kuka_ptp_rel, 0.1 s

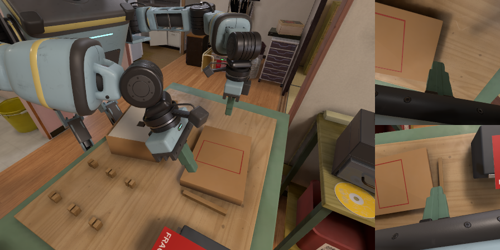R joints 133 17 -107 66 -86 57 27, 716 -87 139, 43 18 -88, 39 -92 1, 0. L joints 128 22 -99 60 100 -88 -120, 652 183 120, 0 0 -100, -38 92 0, 0. Torso joints 362. Base. Camera 873 -297 477, -49 59 -64, 75 66 4

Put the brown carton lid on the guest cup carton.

R: PTP_REL {A1 -2.18, A2 -2.07, A3 -0.13, A4 -3.51, A5 -0.87, A6 -2.48, A7 -0.53}
L: PTP_REL {A1 -1.45, A2 -0.21, A3 -0.07, A4 -0.84, A5 -0.71, A6 1.06, A7 -0.56}
L: GRIP(0.2)
SET_torso({t1 1.0})
